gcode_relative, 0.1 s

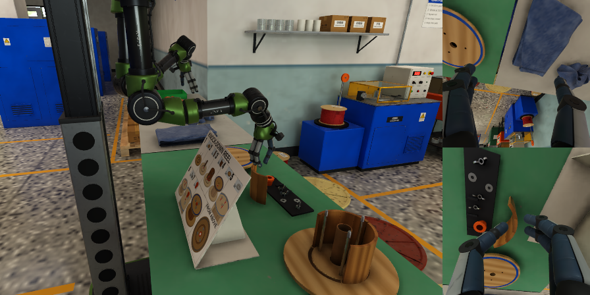R 469 -229 977, -5 -3 -100, -94 -33 6, 26, tips 0 -22 146, 12 21 147, -12 21 147. L 362 427 1158, 21 15 -97, -20 97 11, 126, tips 0 75 145, 12 -74 147, -12 -74 147. Base. Camera -3 -1047 1385, 33 87 -36, 94 -35 1

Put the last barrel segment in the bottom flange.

T1 G91 G1 X-0.8 Y0.2 Z-1.6 A0.0 B0.0 C0.0 S26.0
T2 G91 G1 X0.3 Y0.0 Z-0.1
